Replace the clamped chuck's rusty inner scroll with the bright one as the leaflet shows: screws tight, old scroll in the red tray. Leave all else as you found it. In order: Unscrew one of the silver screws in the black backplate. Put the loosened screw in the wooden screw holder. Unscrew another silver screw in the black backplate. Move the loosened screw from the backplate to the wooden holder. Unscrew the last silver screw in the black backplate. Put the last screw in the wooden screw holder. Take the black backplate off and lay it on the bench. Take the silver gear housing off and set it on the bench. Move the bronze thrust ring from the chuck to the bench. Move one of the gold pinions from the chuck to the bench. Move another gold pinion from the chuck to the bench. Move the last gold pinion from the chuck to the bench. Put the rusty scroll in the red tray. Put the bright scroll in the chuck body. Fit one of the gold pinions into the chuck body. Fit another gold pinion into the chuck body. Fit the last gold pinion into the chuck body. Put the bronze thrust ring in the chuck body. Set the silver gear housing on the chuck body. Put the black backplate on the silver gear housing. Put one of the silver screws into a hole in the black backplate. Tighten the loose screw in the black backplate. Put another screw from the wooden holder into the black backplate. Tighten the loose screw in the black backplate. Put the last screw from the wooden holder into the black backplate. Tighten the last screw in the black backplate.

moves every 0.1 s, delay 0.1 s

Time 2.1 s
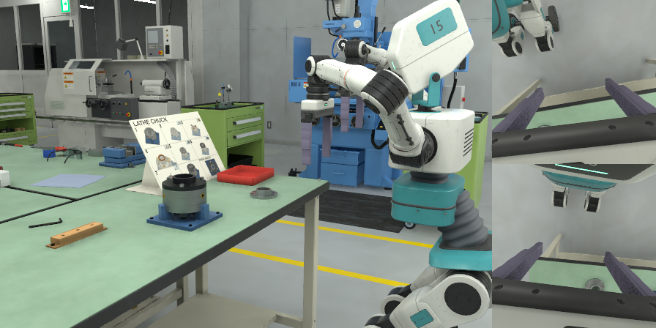C511 R588550668500600500447500415128e637496723 L548563597500600500447500415128e577511529

hold
R500498500 L500498500
R500493500e500493500 L500493500e500493500
R500485500e500484500 L500485500e500485500
R500479500e500479500 L500479500e500479500
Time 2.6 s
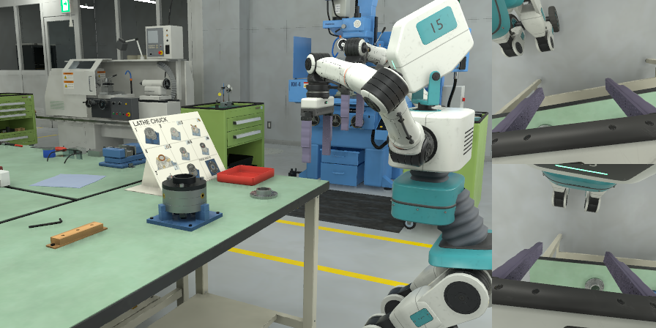C511 R588546668500600500447500415128e637492723 L548560597500600500447500415128e577508529

R500475500e500478499 L500475500e501477501
R500475500e500479499 L500475500e501477501
R500478500e500480500 L500478500e500479500
R500480500e500480500 L500479500e500480500
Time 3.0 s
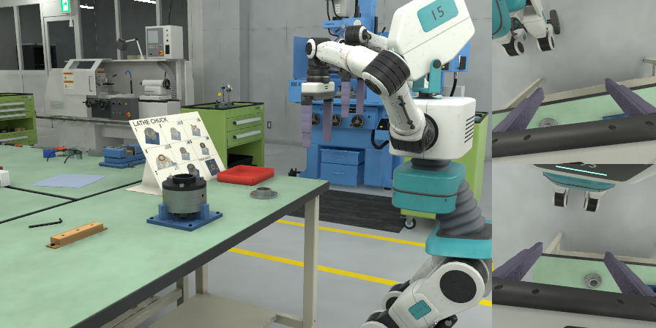C511 R588536668500600500447500415128e637483723 L548549597500600500447500415128e577498530

R500480500e500480500 L500480500e500480500
R500481500e500480500 L500481500e500480500
R500481500e500480500 L500481500e500480500
R500480500e500480500 L500481500e500480500
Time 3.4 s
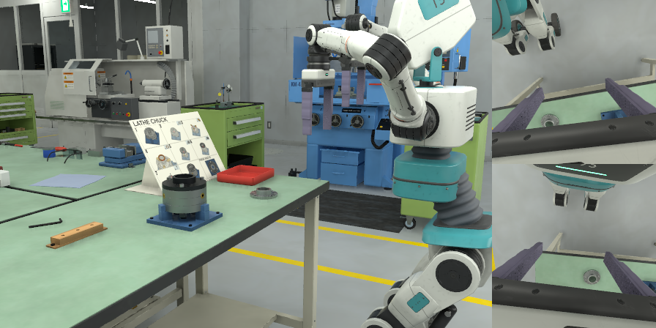C511 R588528668500600500447500415128e637476723 L548541597500600500447500415128e577491530

R500480500e500480500 L500481500e500480500
R500483500e500480501 L500483500e499481499
R500488500e500482502 L500488500e498484498
L500495500
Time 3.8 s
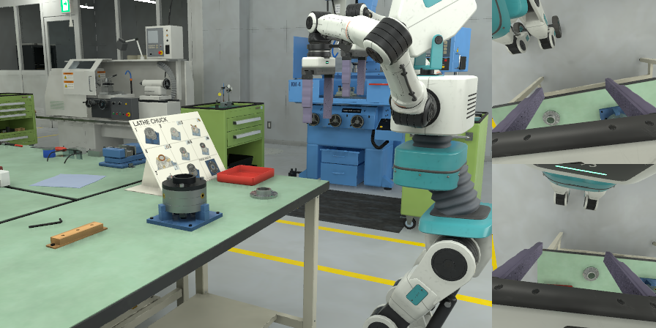C511 R588520668500600500447500415128e637468723 L548533597500600500447500415128e577482530

hold
hold
hold
hold
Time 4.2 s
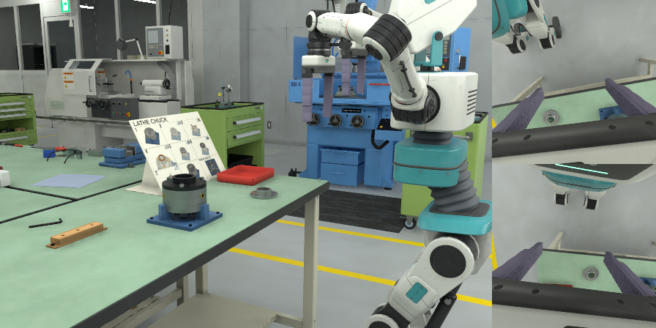C511 R588520668500600500447500415128e637465723 L548533597500600500447500415128e577481529

hold
B500500504
B501500510
B502500518
B503500526
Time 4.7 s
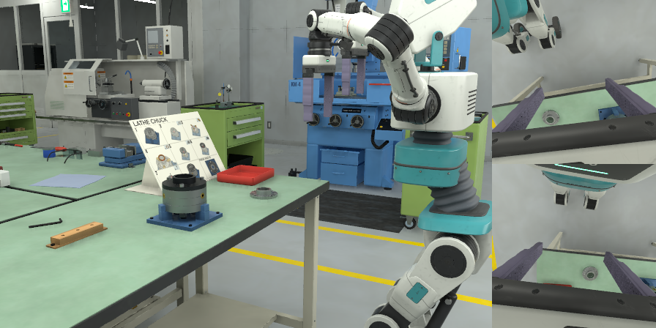C511 R587520667500600500448500414128e635465723 L549533596500600500448500414128e578480528

B503500533
L500500499 B504500540
R500500499 B505500546
B506500552
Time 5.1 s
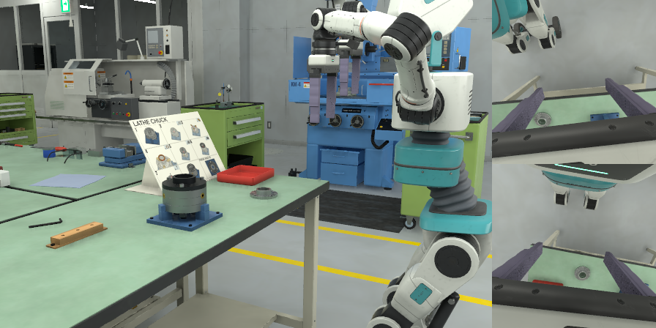C511 R583520661500600500457500410128e625465721 L551533587500600500457500410128e587481522

B506501558
B506501564
L501500499 B506500568
B507500572
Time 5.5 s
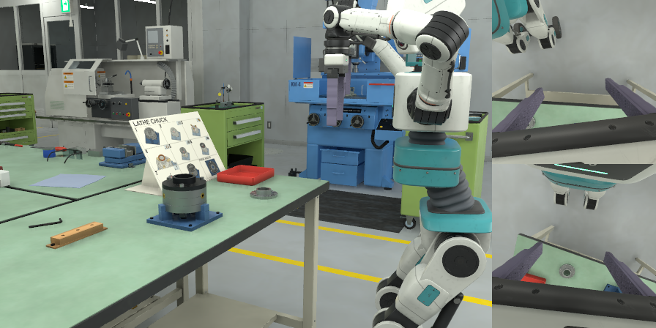C511 R576520649500600500473500404128e607465716 L558533570500600500473500404128e604481513

B508501575
B508501578
B508500581
B508500582
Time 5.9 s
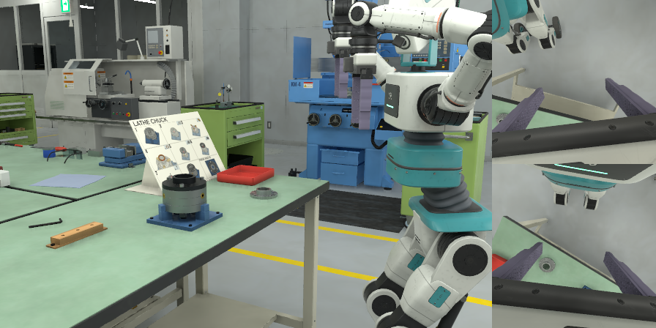C511 R570520630500600500499500400128e580465701 L573533549500600500499500400128e636481505

B509501583
B509501583
R500500499 L500500499 B508501582
B508501581
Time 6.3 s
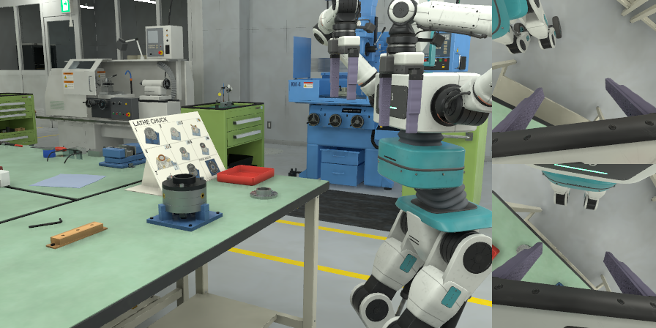C511 R569520613500600500521500402128e566465686 L590533535500600500521500402128e657481506

B508500579
B508500576
B507501573
B507501569
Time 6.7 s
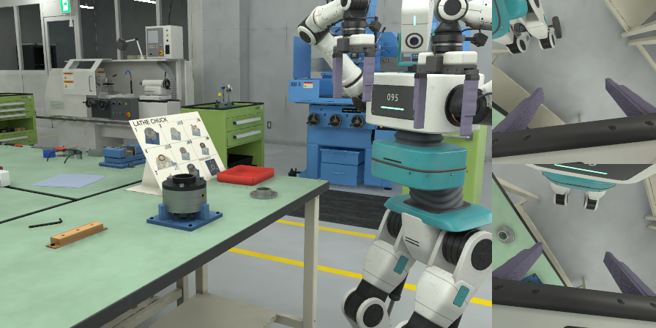C511 R572520594500600500544500410128e551465665 L611533524500600500544500410128e684481512

B506500565
B506500560
B505500554
L499500500 B505500547
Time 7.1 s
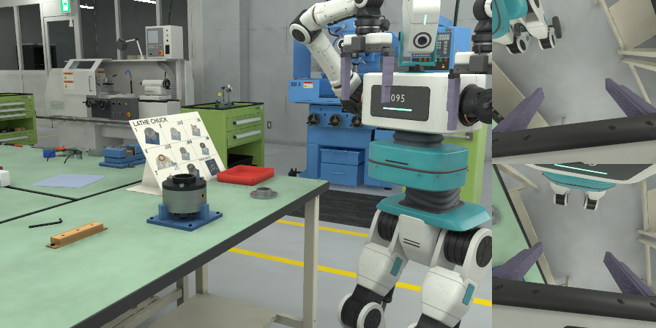C511 R578520580500600500561500421128e544465645 L631533519500600500561500421128e704481521

B504500541
B504500535
B503500528
R499500500 B502500520
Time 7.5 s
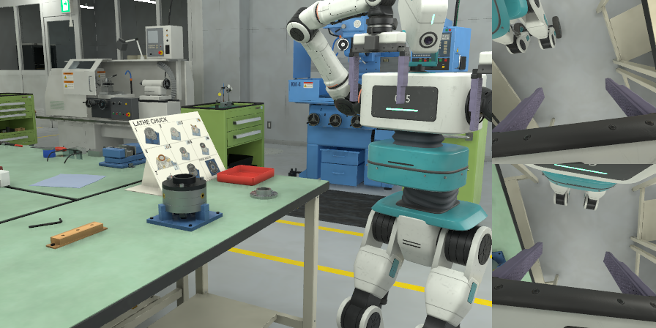C511 R584520572500600500571500429128e541465632 L643533518500600500571500429128e716481530

B501500513
R499500501 L499500500
L499500500 B505500501
B515500500
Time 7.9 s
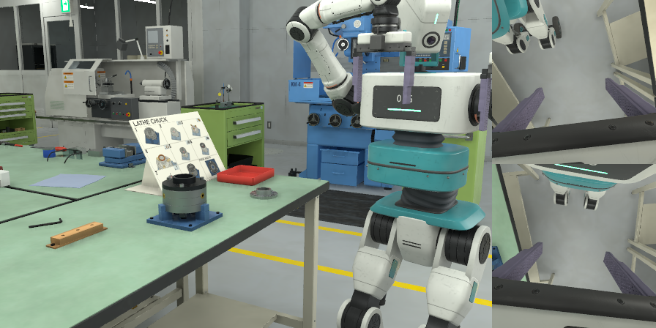C511 R585520569500600500574500433128e540465627 L647533517500600500574500433128e720481533

B526500500
B537500500
B546500501
B554500501
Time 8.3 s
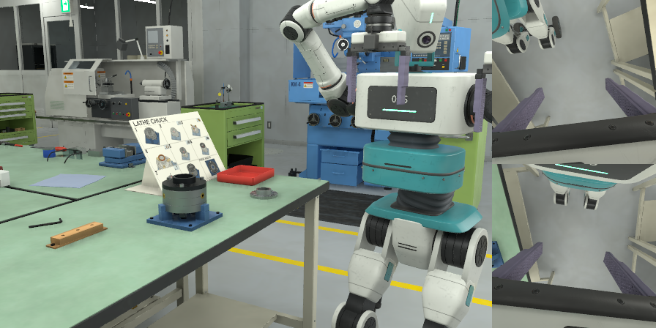C511 R579519562500600500574500433128e533465620 L641533510500600500574500433128e713481525

B559500500
B563500500
B565501501
B566501501
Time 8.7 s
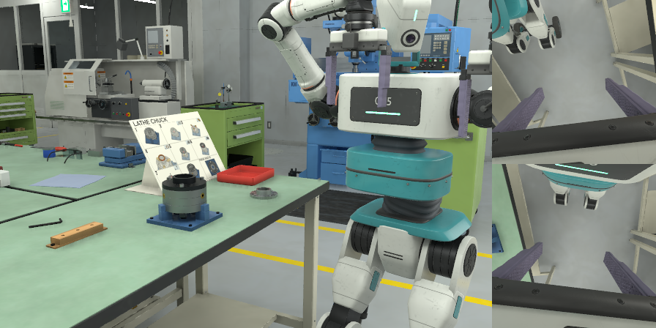C511 R559520540500600500574500433128e511465595 L621533488500600500574500433128e691480501

B564500500
B560499500
B553500501
B546500501
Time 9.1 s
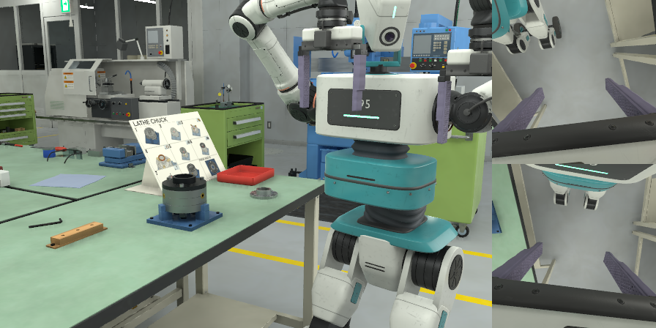C511 R542520521500600500574500433128e497465580 L605533470500600500574500433128e677480486

B537500500
B528500500
B517500500
hold
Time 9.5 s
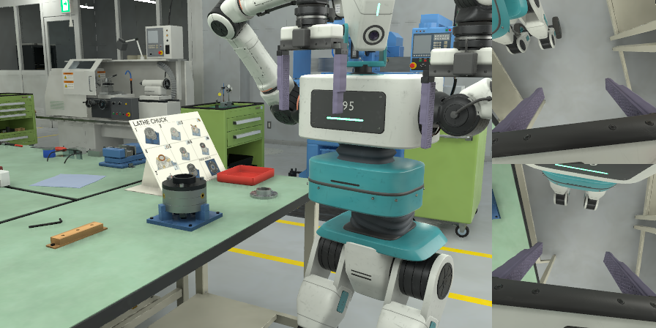C511 R531520509500600500574500433128e486465567 L593533457500600500574500433128e665480473

B501500496
B501500489
B503500480
B505500473
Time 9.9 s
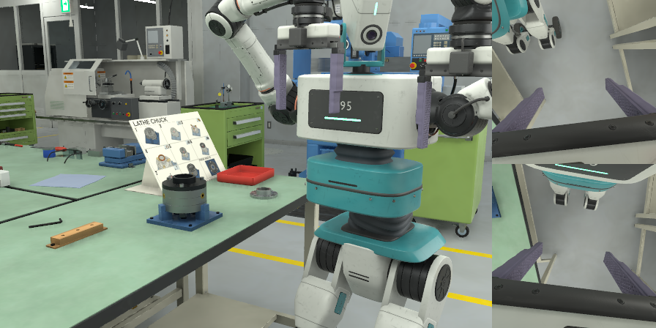C511 R530519508500600500573500432128e485465567 L591533456500600500573500432128e663480471

L499500500 B507500466
B508500459
R499500500 B509500452
B510499446
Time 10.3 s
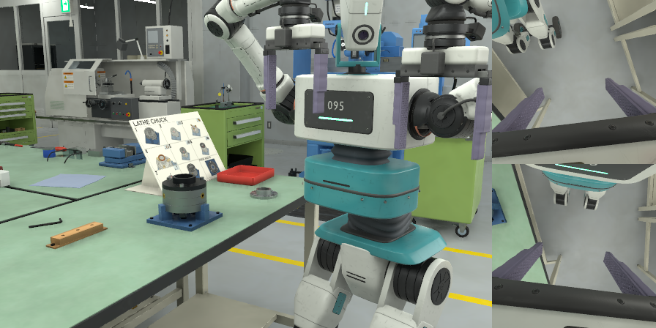C511 R522520512500600500566500425128e483465575 L578533454500600500566500425128e651480461

B511499441
B512499436
L499500500 B512500431
B513499427
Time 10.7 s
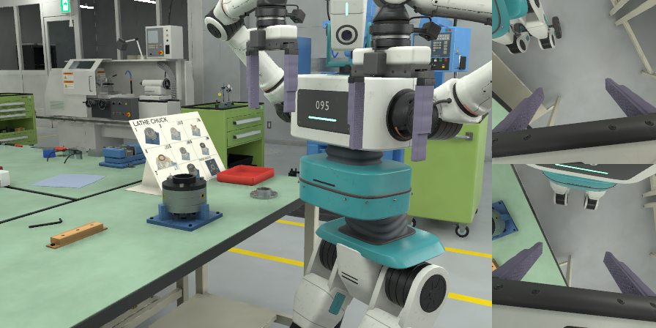C511 R510520520500600500552500414128e483465589 L554533453500600500551500414128e628480447

R500500501 B513499423
B514499421
B514499419
B515499418
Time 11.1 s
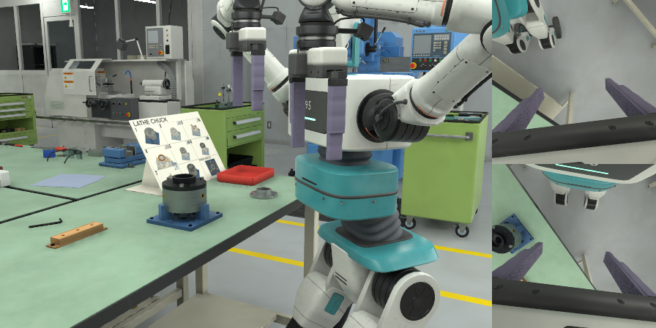C511 R497520534500600500530500405128e487465607 L524533458500600500530500405128e594480435

B515499417
B514499417
B514499419
B514499421
